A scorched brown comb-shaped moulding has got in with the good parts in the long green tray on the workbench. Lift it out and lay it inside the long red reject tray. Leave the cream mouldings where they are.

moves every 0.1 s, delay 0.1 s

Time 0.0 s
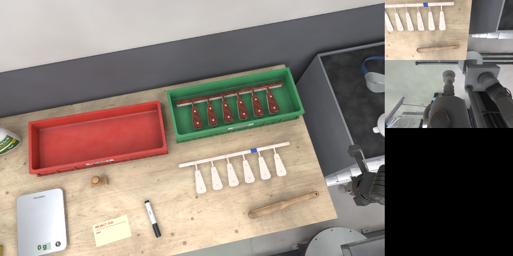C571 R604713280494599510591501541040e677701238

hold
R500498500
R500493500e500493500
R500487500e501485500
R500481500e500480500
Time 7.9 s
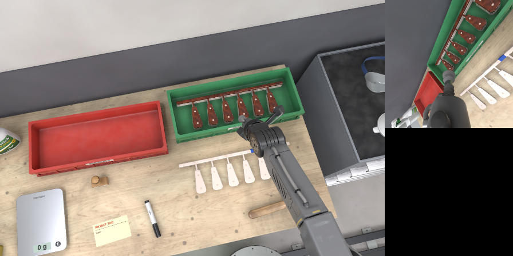C571 R544736341481577561575552458040e575668231

R516538529499503499500
R513538527497502498500
R510534523493501497500e493526530
R506530518489500496500
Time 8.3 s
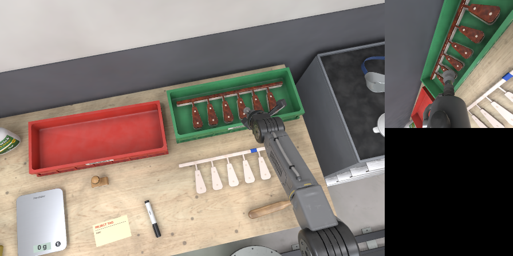C571 R551753354485578561573550453040e575678246

R503525513488500496500
R503520510488500497500
R500513506491500498500
R499508503494500499500
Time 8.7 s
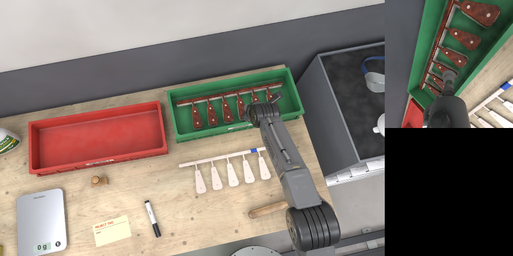C571 R553764361490588546575537445040e572690257

hold
R500501500
hold
R500500500
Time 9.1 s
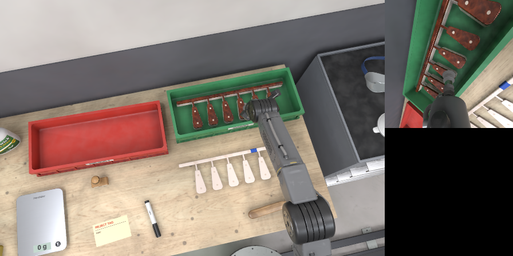C571 R552766361491591541575534443040e572693259

hold
R501502501499501500500
R501506501497503500500
R501511502494505500500
R502516502492507501460
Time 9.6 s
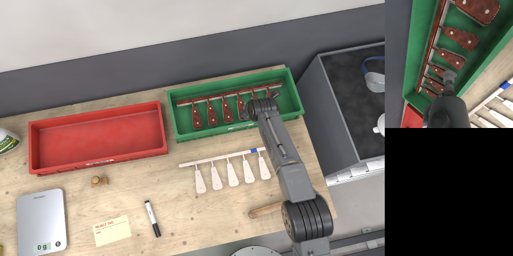C571 R553768362492592539574532440040e571694260

R502520502490509501500
R502522501489511501500
R501521501489510500500
R501519501490509500500
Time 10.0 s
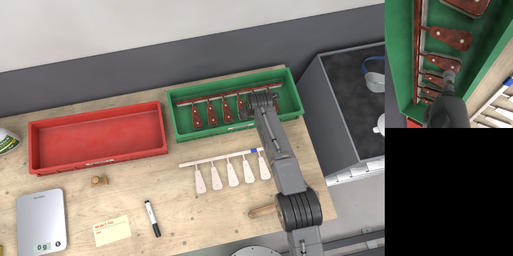C571 R554777362495597525564522426000e570704266

R500515500493507500500
R500511500496504500500
R500508500498502500500
R500507501
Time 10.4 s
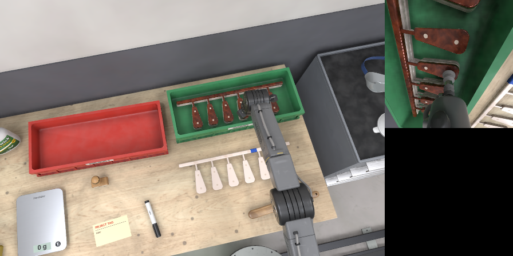C571 R554783362497599516557515419000e569713270

R500507501
R500506500
hold
hold
R500501500
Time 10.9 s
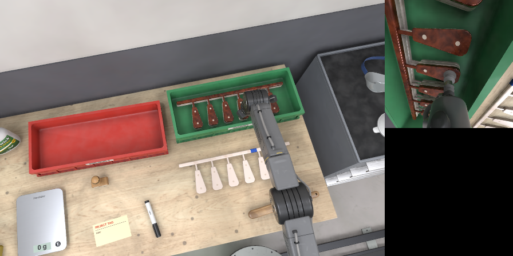C571 R554784363497599515556514419000e569715271

R500497500
R500491500
R500484500503500500500
R500478500506500501500
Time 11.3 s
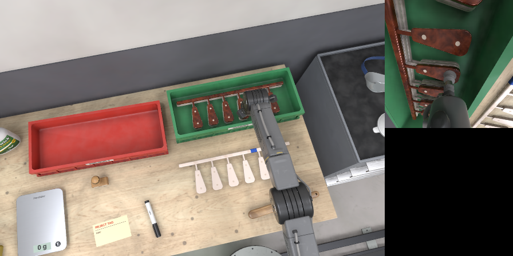C571 R554783363498599515557514419000e569715271

R500474500510500502500
R500470500514500503500
R499468499516499504500
R497468499518499504500
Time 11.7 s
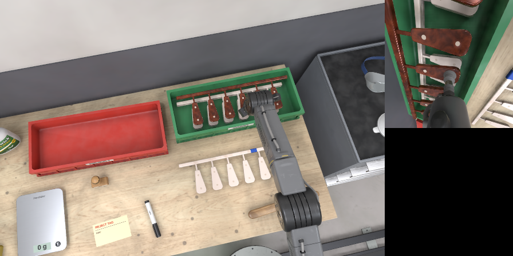C571 R554772363495596529556527421000e570702265

R495469498518500504500e498467475
R491469496518500504500
R487469494517500503500
R482473491513500503500
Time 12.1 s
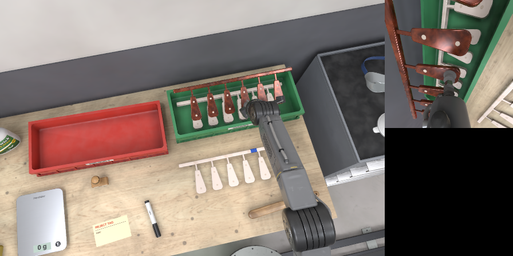C571 R551759362489584553554550432000e570687254

R478480490508500502500
R481488492504500501500
R487494494
R494498497
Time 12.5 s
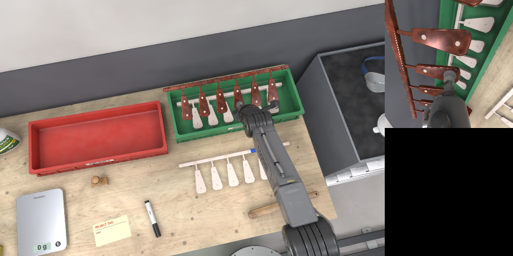C571 R543750358487576564553560440000e567681246

R498499499501500500500
hold
hold
hold
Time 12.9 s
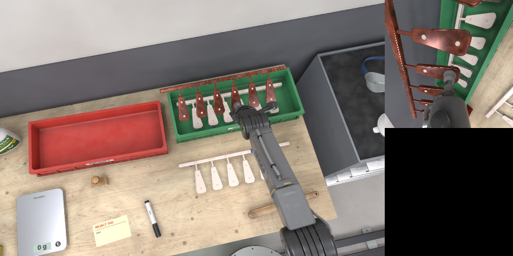C571 R542749357487575565553560440000e565680245

B499504500
B498513500
B498524500
B497533500
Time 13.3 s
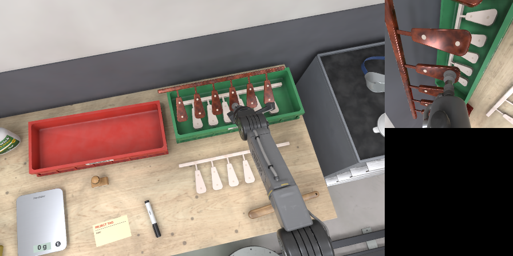C571 R538749356487575565552560440000e563680245

B495541500
B494548500
B494555500
B494560499
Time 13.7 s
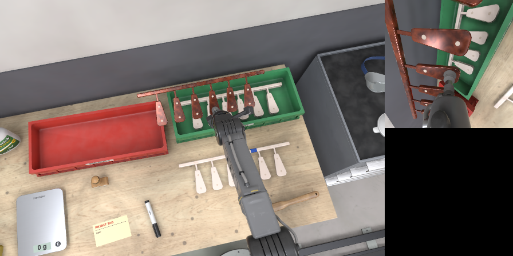C571 R519749352487575565553560440000e546680241

B493563499
B492566500
B492567500
B492567500
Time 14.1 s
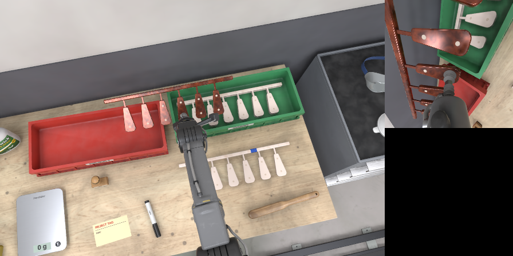C571 R492749346487575565552560440000e519680236

B493565500
B493562499
B493558499
B494553500
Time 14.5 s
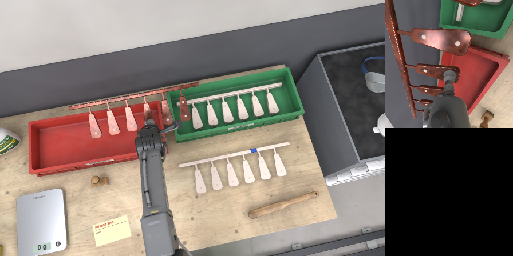C571 R464749341488575565552560440000e491680230

B495546500
B496538500
B496530500
B497521500
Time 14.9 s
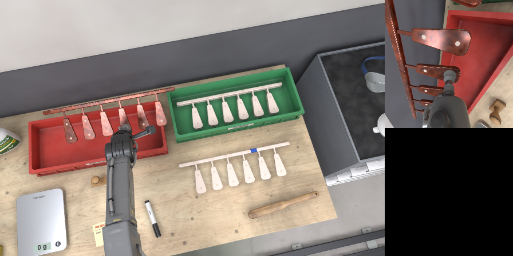C571 R445749337488575565552560440000e470680225

B499511500
hold
hold
hold
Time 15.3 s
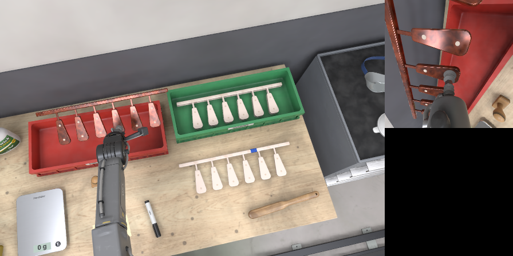C571 R441749336488575565552560440000e464680224

hold
hold
hold
R495500498
R490502495
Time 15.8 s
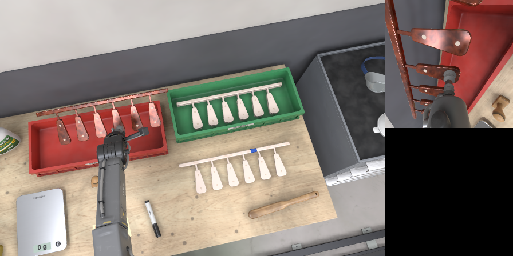C571 R441749336488575565552560440000e464680224

R481506492
R474511489499501501500
R471521488495501500500
R473529489491501499500
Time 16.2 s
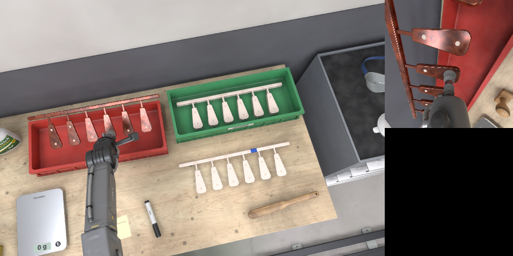C571 R431753332488576563551559438000e460681223

R481531493487501499500
R489529496484500498500
R495527498483500498500
R497526499483500498500
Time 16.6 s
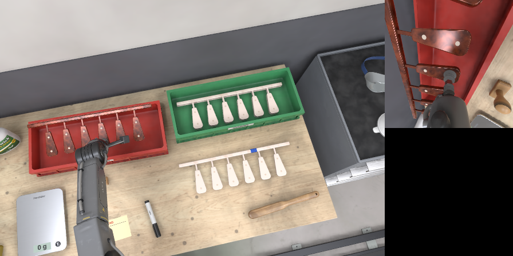C571 R424767329491589545553543427000e454689228

R499526499483500498500
R500526500484500498500
R501524500487500498500
R501522500490500498500
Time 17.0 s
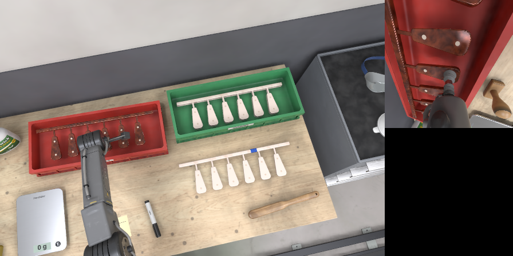C571 R424778329495598522554521418000e454702238

R500518500493500499500
R500514500496500500500
R500510500
R499508500500500500500
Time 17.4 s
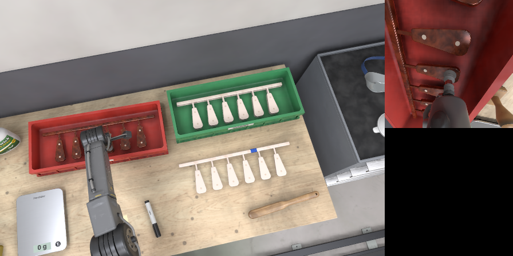C571 R424786328497599512554512417000e454712243

R499506500
R500506500500500500530
hold
hold
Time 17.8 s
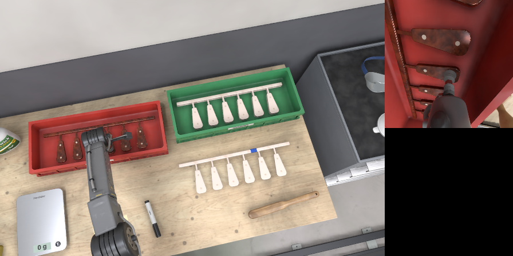C571 R424789328497599512554511417000e453714244

hold
hold
hold
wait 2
R500496500
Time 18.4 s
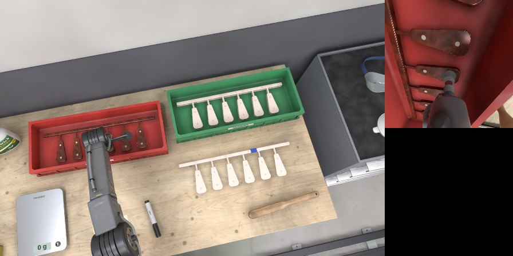C571 R424789328497599512554512417040e453714244

R500490500
R500483500502500501500
R500478500504500502500e498481491
R500472499508500503500e499471485
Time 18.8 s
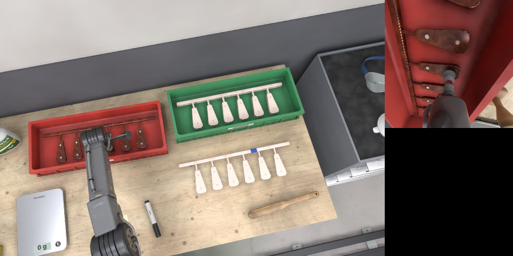C571 R424785329496599513554513417040e454711243

R500468499512500505500
R501468498514500506500
R501469496515500506500
R502469494515500507500
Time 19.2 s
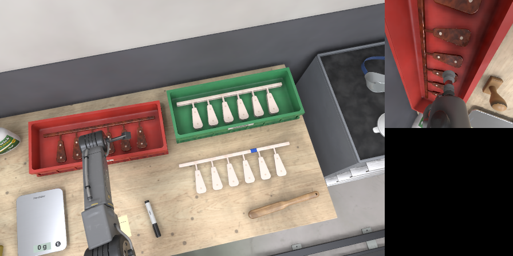C571 R424772328489595529553530420040e455697235

R504469492516500507500
R506469487515500506500
R507469480514500506500
R510473475510500504500
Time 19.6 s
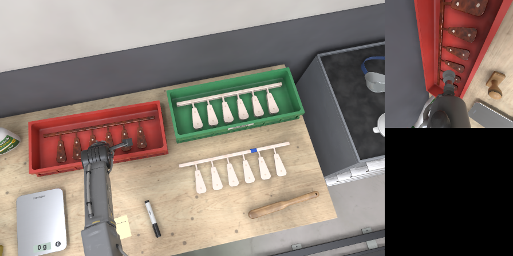C571 R425758324480584550548553430040e461681223

R511480475506500503500
R508489480503499502500
R505495487502500500500
R502498494
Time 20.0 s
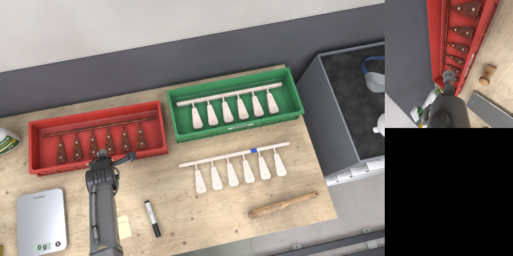C571 R430749314475577559546563437040e468671211

hold
hold
hold
hold
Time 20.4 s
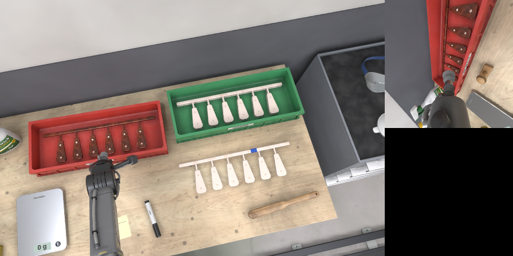C571 R430749312476576560546563437040e468670210

hold
hold
hold
hold
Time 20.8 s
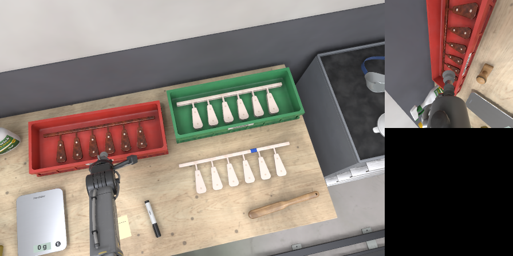C571 R430749312476577560546563437040e468670210

hold
hold
hold
hold
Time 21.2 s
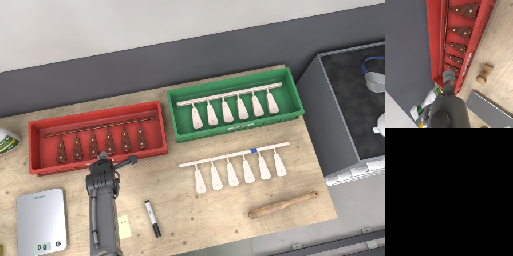C571 R430749312476577560546563437040e468670210

done
